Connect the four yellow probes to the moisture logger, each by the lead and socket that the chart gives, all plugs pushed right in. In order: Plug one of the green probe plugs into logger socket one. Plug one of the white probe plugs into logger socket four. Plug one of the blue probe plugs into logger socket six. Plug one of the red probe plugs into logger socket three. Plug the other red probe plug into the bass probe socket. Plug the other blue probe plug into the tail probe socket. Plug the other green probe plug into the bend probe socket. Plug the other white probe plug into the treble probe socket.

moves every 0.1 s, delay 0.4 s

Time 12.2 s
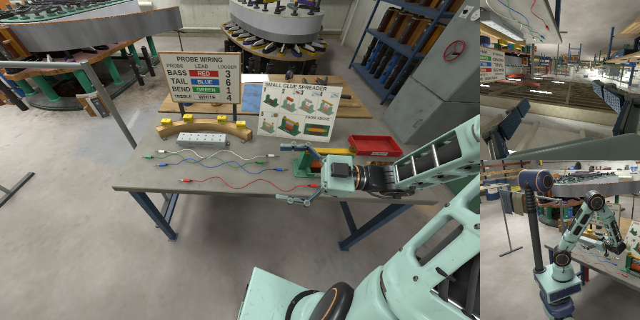C548 R528599334403513522484533407138e575513282

hold
B500501500
B500504500
B500507500
B500511500
B501514500
B501518500
B501521500
B500524500
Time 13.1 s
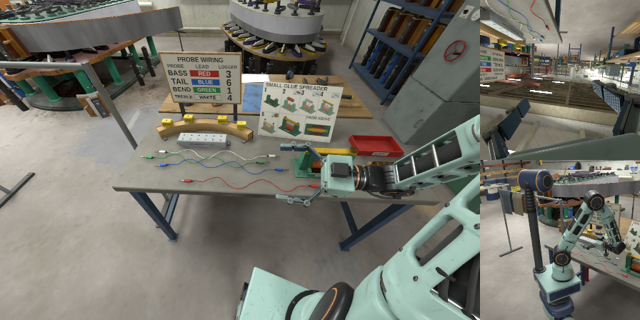C548 R528599334403513522484533407138e575513282

B500526500
B501529500
B501531501
B501533501
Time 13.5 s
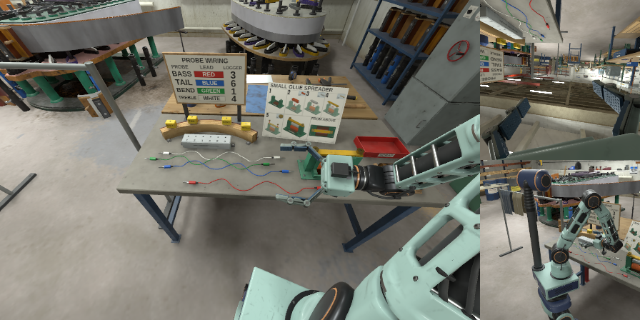C548 R528599334403513522484533407138e575513282

B501534500
B501536500
B501537500
B501537500
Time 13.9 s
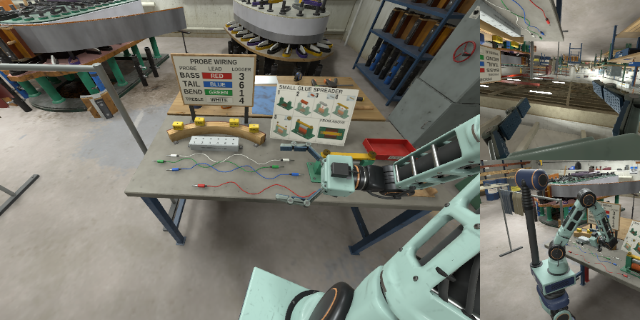C548 R528599334403513522484533407138e575513282

B501538500
B501538500
B501538500
B501538500
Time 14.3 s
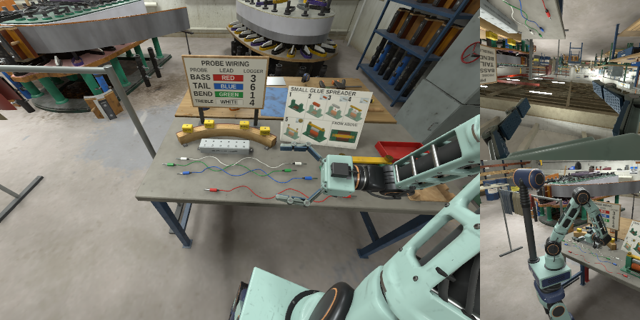C548 R528599334403513522484533407138e575513282

B501536501
B501535501
B501533500
B501531500
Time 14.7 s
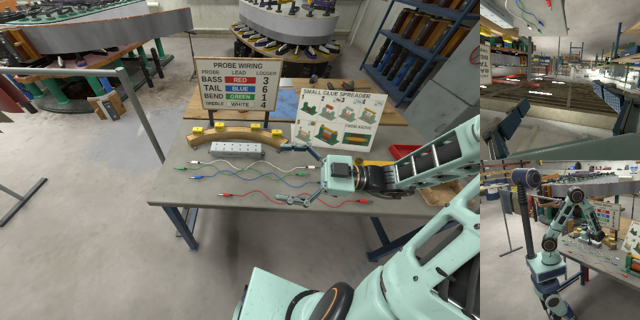C548 R528599334403513522484533407138e575513282

B501529500
B501526500
B500524500
B500521500
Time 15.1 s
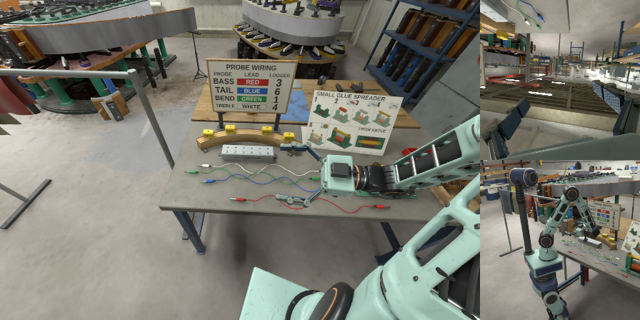C548 R528599334403513522484533407138e575513282

B500518500
B501515500
B501512500
B500508500
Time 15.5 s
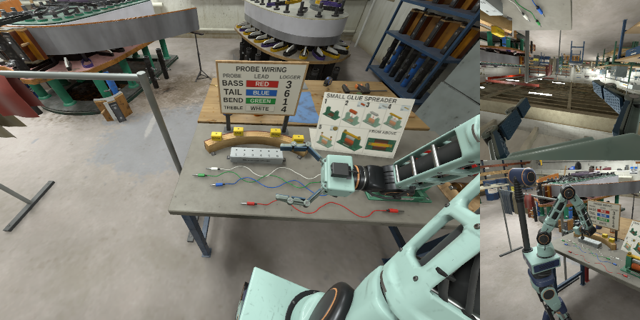C548 R528599334403513522484533407138e575513282

hold
hold
hold
hold
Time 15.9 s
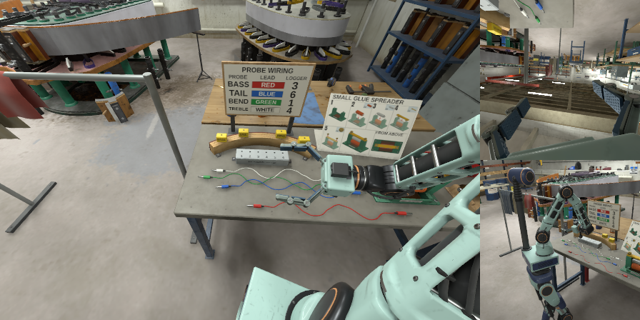C548 R528599334403513522484533407138e575513282

hold
R498501503499500499496
R495502507499500498485
R489504513498499497500
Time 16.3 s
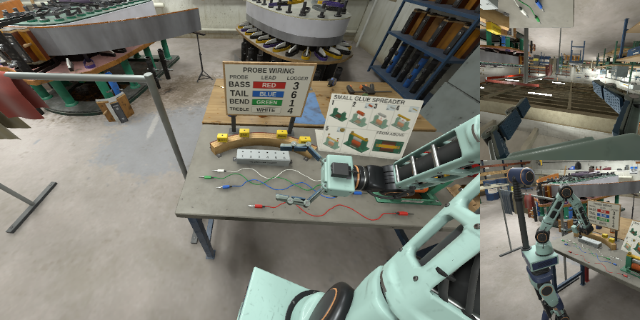C548 R528599334403513522484533407138e575513282

R484508519496499496479
R479514526495500493500
R475518531494500491474
R473523533493500491500
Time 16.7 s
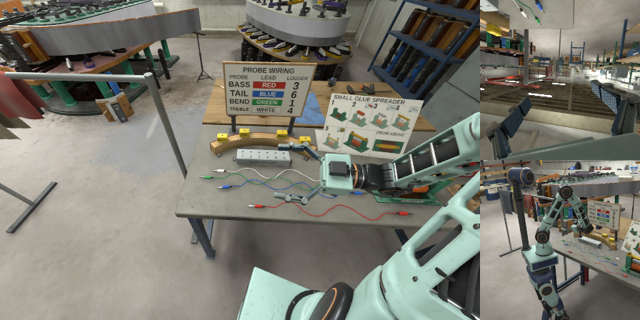C548 R527600335403515521484533407128e574513282

R473527533493500491476
R474530531494500490500
R474532531494501490474
R475533529494501490500
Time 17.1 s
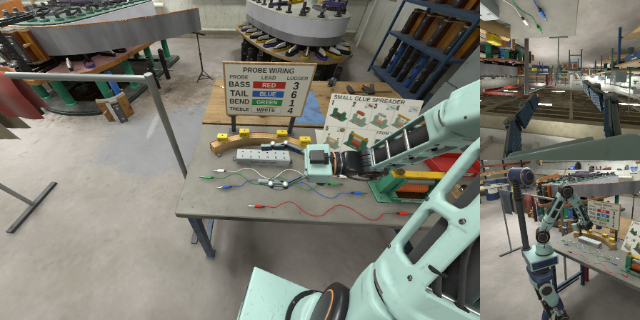C548 R517605346405525518489527404100e571514288

R475535528494501490475
R475537527495502490500
R476539525495502490481
R477539523495502490500
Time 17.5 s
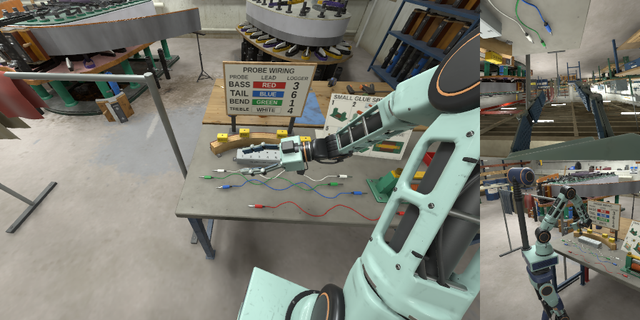C548 R506618360409539514493518402069e567519299

R478541521495502490495
R479543518495502490500
R480543515496502491500
R482540512496502492500
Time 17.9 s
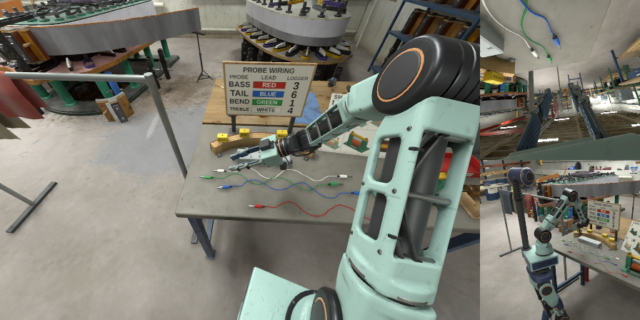C548 R494633371415552510494510401037e560527311

R486534508497502493500
R492522505499501495500
R496513502499501497500
R498507501500501498500
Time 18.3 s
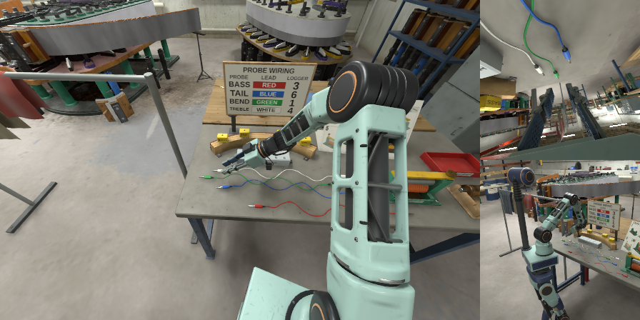C548 R484651380423564507493503400033e550538322

hold
hold
hold
hold
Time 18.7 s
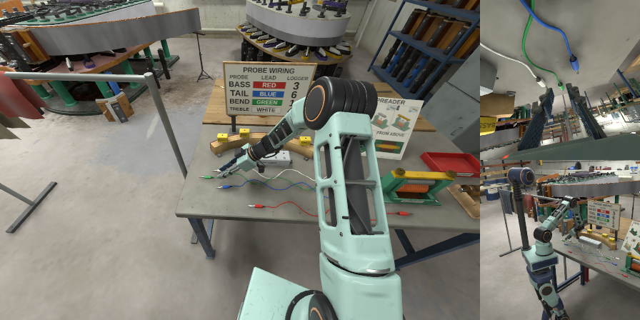C548 R480662382428569506492500400033e544544326

R496502500
R491503501
R483505502
R477507502
R473508502
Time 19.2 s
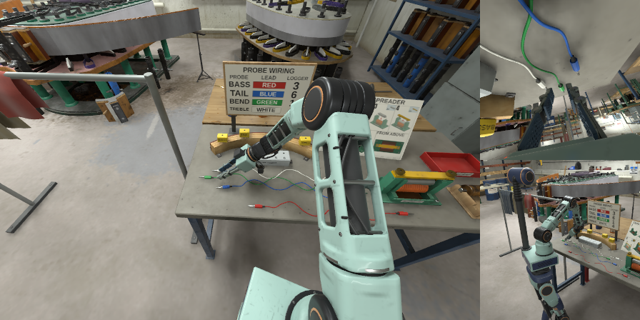C548 R479663382429570506492500400033e544544326

R475507502500500500500
R481505501
R489504501
R495502501500500500500
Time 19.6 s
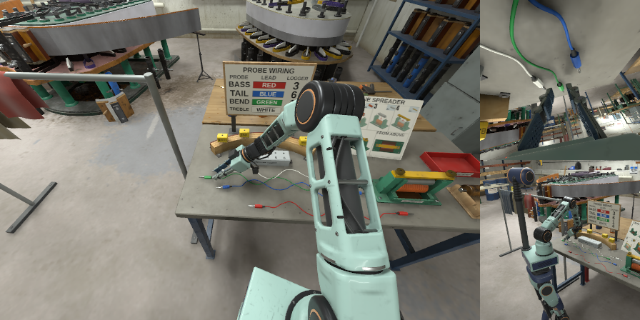C548 R472665383429570506492500400033e541547328

hold
R500500500
hold
hold
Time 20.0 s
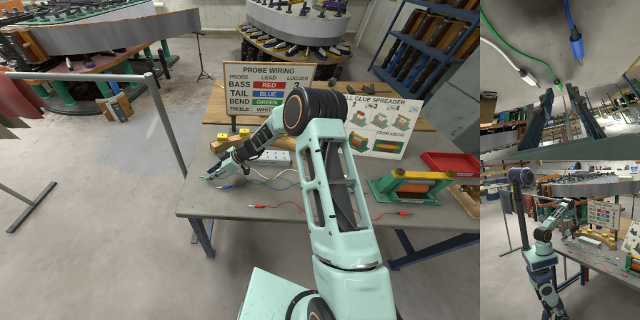C548 R464668383429570506492500400033e536550329

R500502500
R500504500
R500505500
R500505500
R500505500
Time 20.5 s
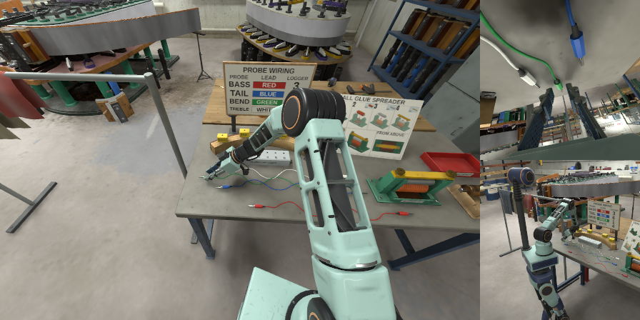C548 R463668383429570506492500400033e536550329

R500505500
R500505500
R500500500
hold
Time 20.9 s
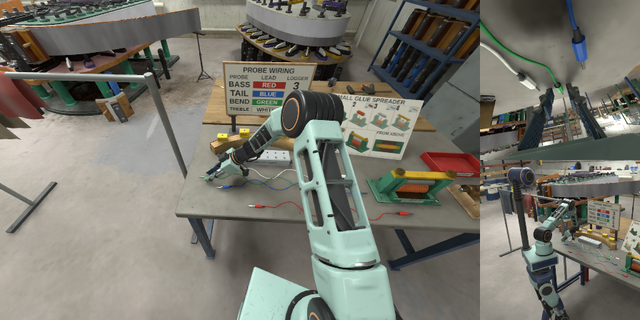C548 R463670383429570506492500400033e536552330

hold
hold
hold
hold
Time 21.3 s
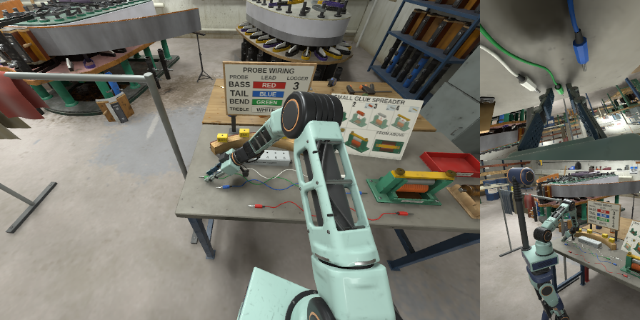C548 R463671383429570506492500400033e536553331

R501502499
R502503499500500500468
hold
R502503499
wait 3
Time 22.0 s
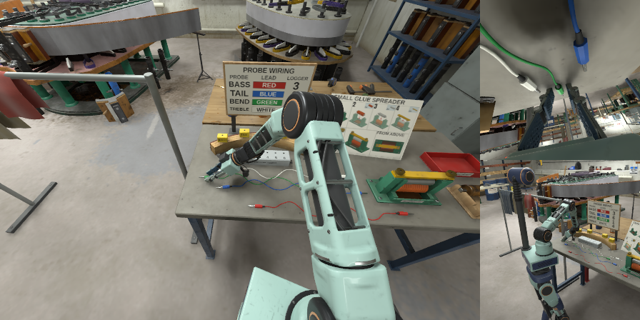C548 R464671384429570506492501400028e536553331

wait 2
R500499499
R500496499501499499500
R500488500505499498500
R502481502510498497500
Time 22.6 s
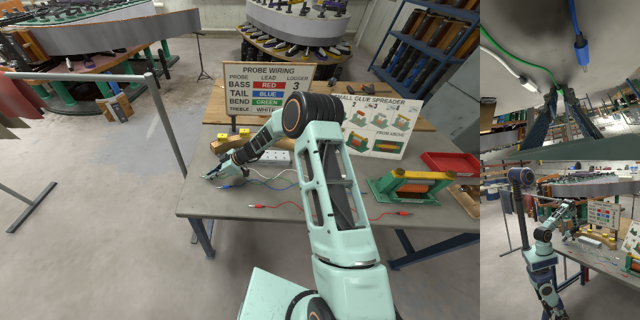C548 R464671384429570506492500400015e537553331

R504476504515497495500
R504474505519496492500
R506472506521495489500
R508472507522494486500
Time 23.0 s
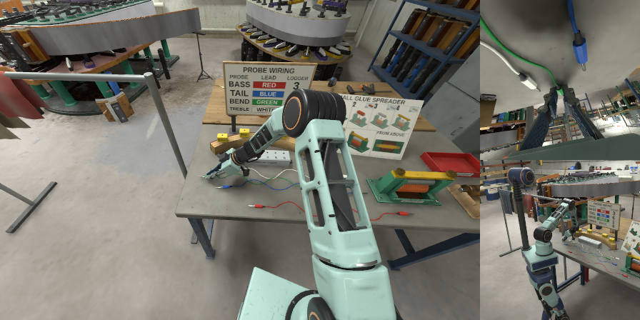C548 R464669383430571508493504400015e537550329

R511474508521493485500
R513474509520492483500
R515474511519492482500
R516476511517492481500
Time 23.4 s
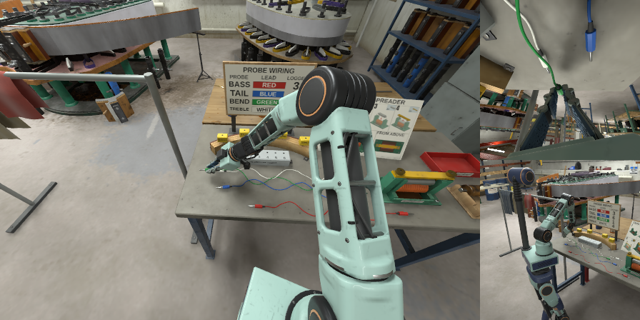C548 R466657385438574524501531405015e540537322

R519480513516492479500
R520481515515492478500
R520485514512493479500
R520487514510494480500
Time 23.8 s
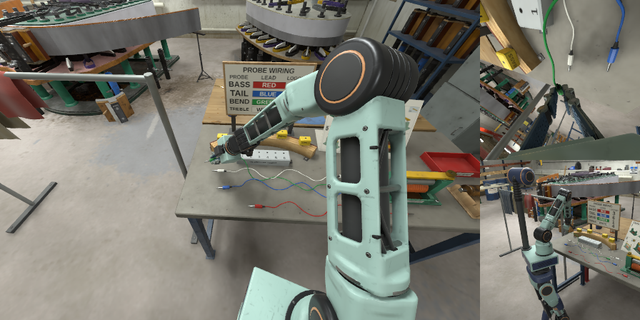C548 R472646389453578542522556420015e542527313

R520490514509494480500
R523492516508493478500
R524495517507493476500
R524498518506494474500
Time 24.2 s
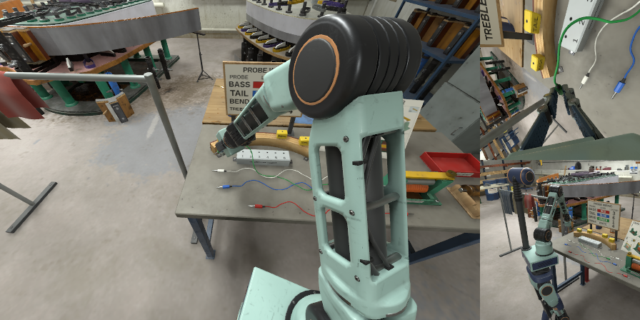C548 R481638395472579555550561438015e526519302

R524502519505494474500
R523507518503494473500
R521513517501495474500
R515517515500496477500
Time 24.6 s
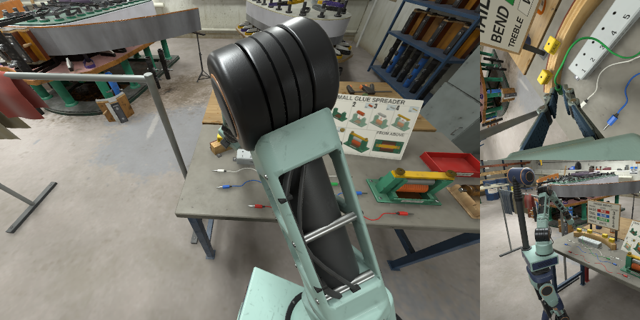C548 R490634402490578562574547452015e505522293

R512520512499497483500
R508520508499498489500
R505515504500499495500
R502510501
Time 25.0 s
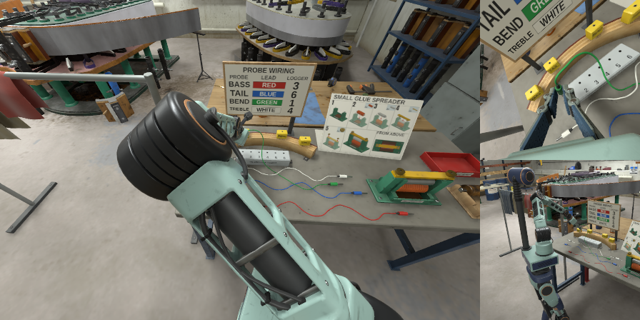C548 R500637410514574566590518461015e482538290

R501506500
R501503500
hold
hold
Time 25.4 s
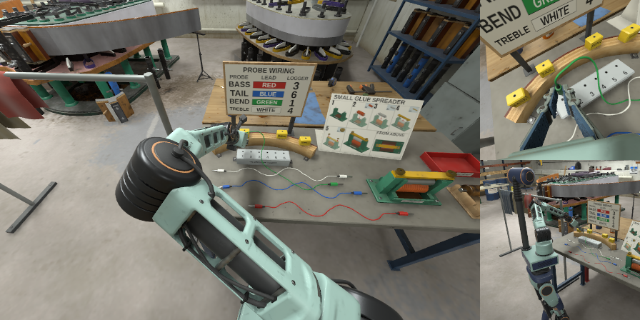C548 R503645414525571566593500464015e473553292

hold
hold
R499501500
R498503499
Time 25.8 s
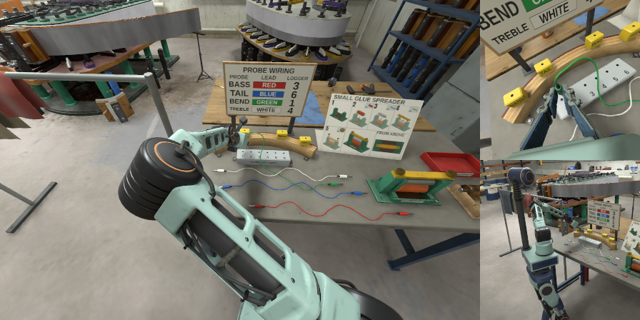C548 R504646414525571566593500464015e473553293

R496505499
R496506499
R497507499
R498507499
R499507500
R499506500
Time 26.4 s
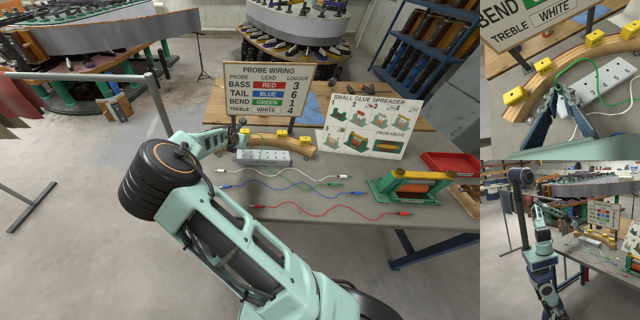C548 R503648413525571566593500464015e473554293

R499505500
R500504500
hold
hold
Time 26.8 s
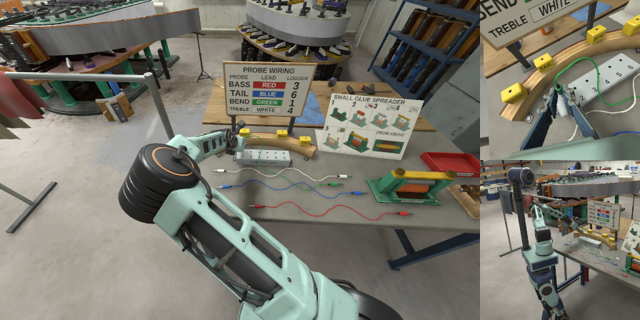C548 R502651413525571565593500464015e472556293

hold
R500504500
R500509499499500500500
R500512499
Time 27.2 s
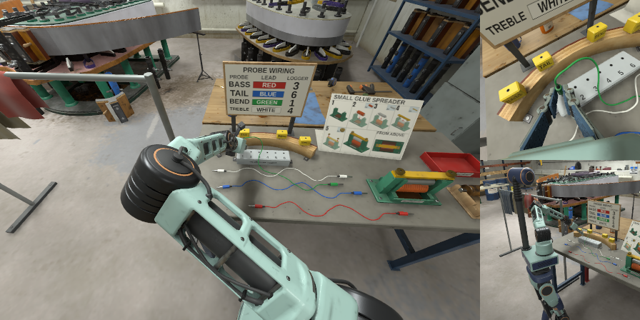C548 R502652413525571566593500464015e472557294

R500516499498500500500
R500518499
R499520498497500500500
R499521498
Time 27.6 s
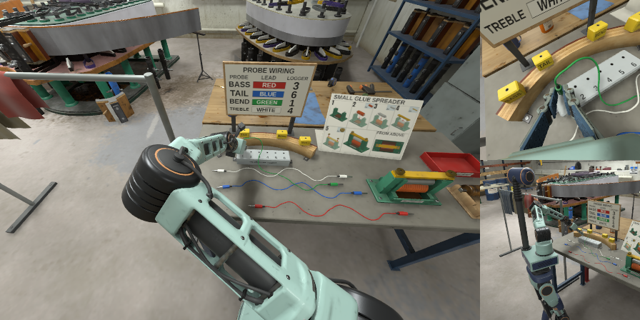C548 R502654413525571566593501464015e472558294

R499515498
R500512498
R500508499
R500503499499500500500
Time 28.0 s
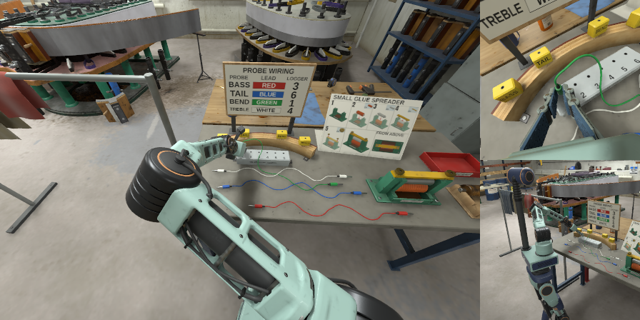C548 R501658414525571565593500464015e471561296

R500498500
R500497500500500500500
hold
hold
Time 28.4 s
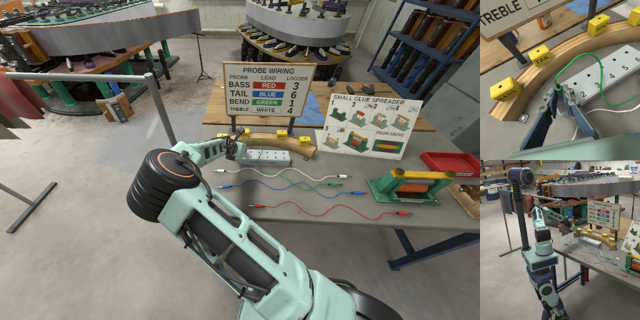C548 R501658414525571565593500464015e471561296

R500499500501500499517
R500500500
R500502499500500500500
R500502498
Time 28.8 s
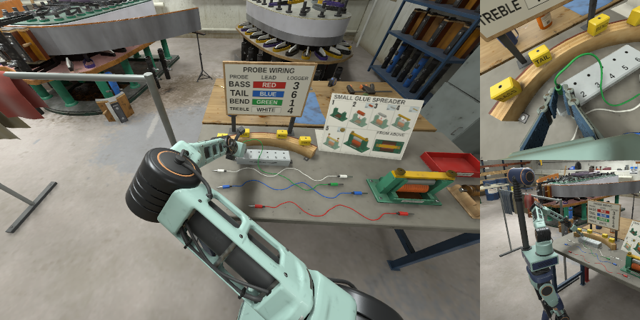C548 R502658413525572565593500464015e471560295

R500499498
R498497497
R497494494
R496491491500500502500
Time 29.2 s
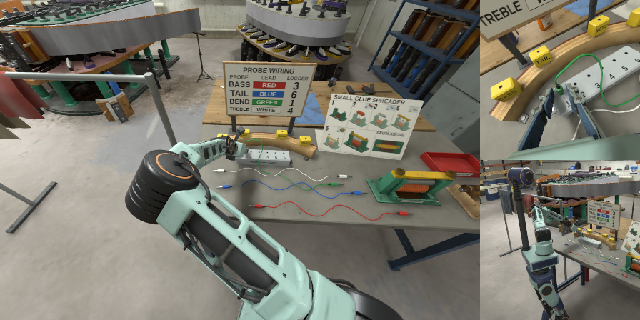C548 R502658413525571566593500464032e471561295

R496489490501501506500
R497489489502503511500
R497489489501504517500
R495488488500505521500
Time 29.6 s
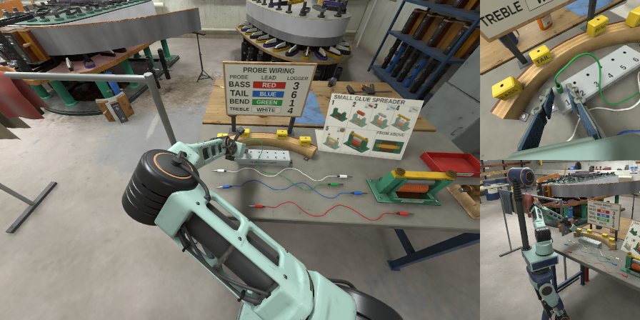C548 R501657412525571566593500464032e470560293

R495487488499507524500
R494488487498508526500
R494486488497508526500
R494486487495508526500
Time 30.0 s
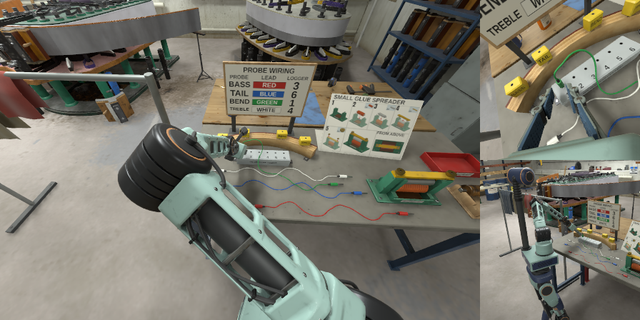C548 R499652407516573566591516461032e480544294

R493489485493508526500
R495492485491508525500
R496499485489509525500
R497505486488509524500
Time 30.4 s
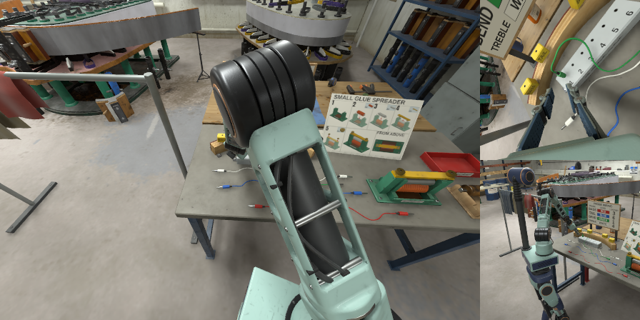C548 R497646401496577564574546450032e510525302

R498511489487509524500
R499515492486509523500
R500518496484509522500
R500520498483509522500
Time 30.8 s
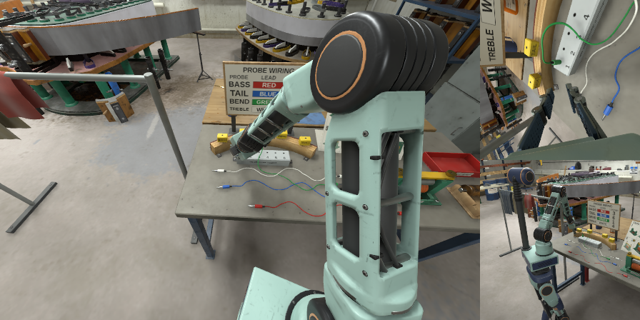C548 R495642395476579557545561435032e539520306

R499520499482508520500e535534516
R500520499481508519500e524532516
R499519499480507517500e510527516
R498518500479507515500e501525517
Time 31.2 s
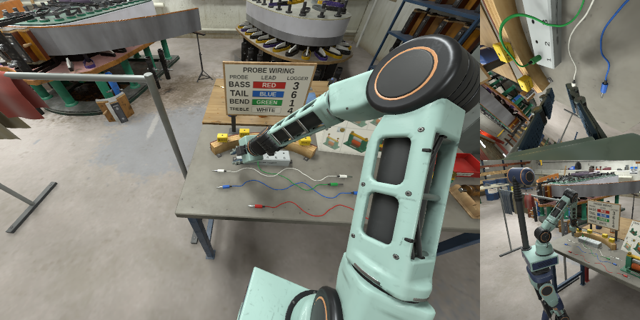C548 R495648391457578545515555418032e562529312

R498517500480506512500
R498514500483505509500
R498509500488503506500
R499505500493502503500
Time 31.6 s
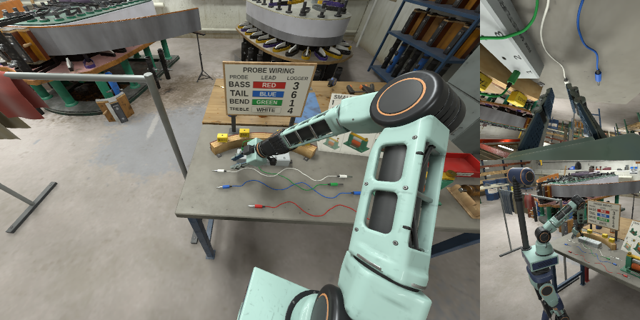C548 R494656391439574529492531405032e572542319

R500502500497501501500
hold
R500500501500500500500
hold
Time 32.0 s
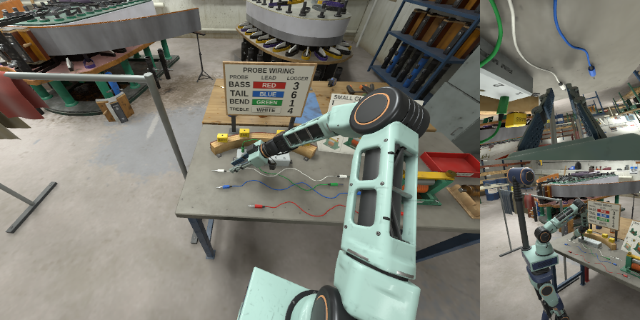C548 R494662391430570515482503402032e570551325

hold
hold
R497502500500499500500
R492504501500497500500
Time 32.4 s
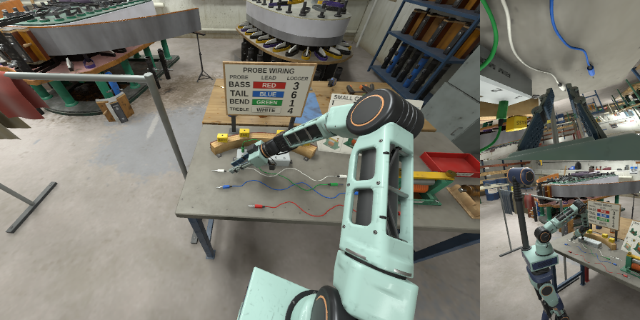C548 R493663391430570514481500402032e569551326

R484507503500495500500
R479510505500494500500
R477511505500494500500
R479511504500494500500
R484510503500496500500
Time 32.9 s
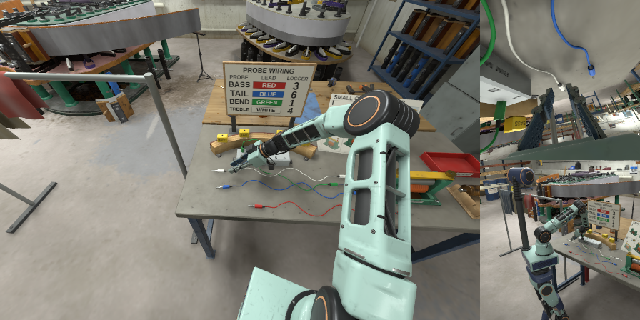C548 R492663391429570512483500401032e568553327

R490509502500498500500
R495506501
R498503500
R499502500
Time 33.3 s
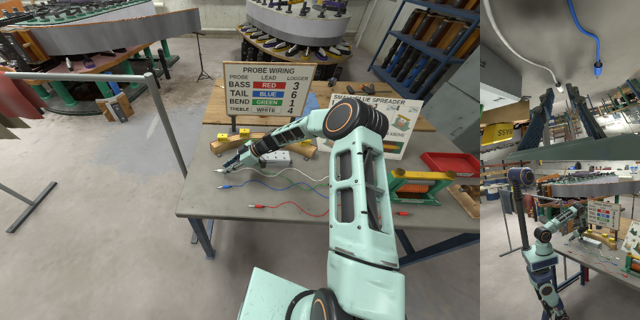C548 R482668393428570505493500400032e560559332

hold
hold
R500501500500500500468
hold
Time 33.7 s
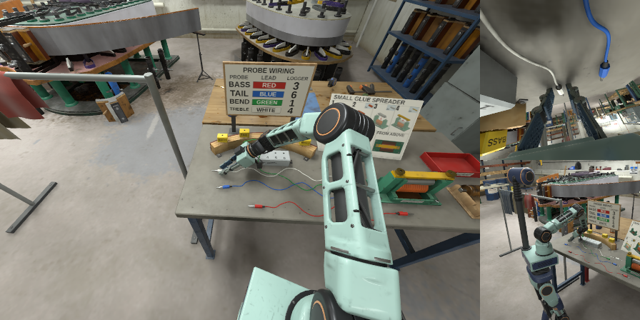C548 R479671394428570504495500400032e558562333

R500502500
hold
hold
hold
hold
